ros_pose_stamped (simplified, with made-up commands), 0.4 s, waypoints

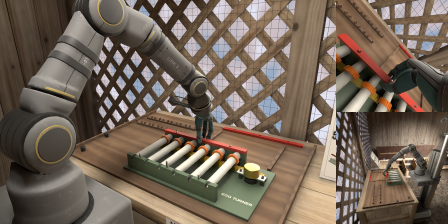R 541 -50 930, -19 1 -98, 98 1 -19, 15, tips 13 25 105, 18 53 106, 3 53 105. Base. Camera -118 -438 1300, 74 59 -34, 61 -79 -4
pose: {position: {x: 0.5411, y: -0.0500, z: 0.9303}, orientation: {x: -0.702, y: -0.706, z: 0.064, w: 0.068}}
gripper: {position: 0.0151}
thumb: {thumb_x: 0.0127, thumb_y: 0.0253, thumb_z: 0.1051}
index: {index_x: 0.0180, index_y: 0.0528, index_z: 0.1055}
middle: {middle_x: 0.0035, middle_y: 0.0532, middle_z: 0.1052}
base: {forward: 0.0000, left: 0.0000, turn_left: 0.000}

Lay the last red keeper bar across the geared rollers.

pose: {position: {x: 0.5405, y: -0.0501, z: 0.9863}, orientation: {x: -0.703, y: -0.705, z: 0.064, w: 0.069}}
gripper: {position: 0.0256}
thumb: {thumb_x: 0.0127, thumb_y: 0.0195, thumb_z: 0.1048}
index: {index_x: 0.0180, index_y: 0.0580, index_z: 0.1053}
middle: {middle_x: 0.0035, middle_y: 0.0584, middle_z: 0.1049}
